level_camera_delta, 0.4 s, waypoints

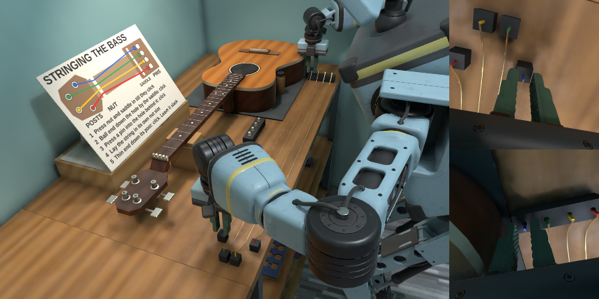R 310 637 1403, 3 100 4, 92 -1 -40, 16. L -55 639 578, -1 100 -2, -92 -1 40, 16. Base. Camera 676, -4 59 81, 100 8 0

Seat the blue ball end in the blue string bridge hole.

R500503500 L500505501500500500500
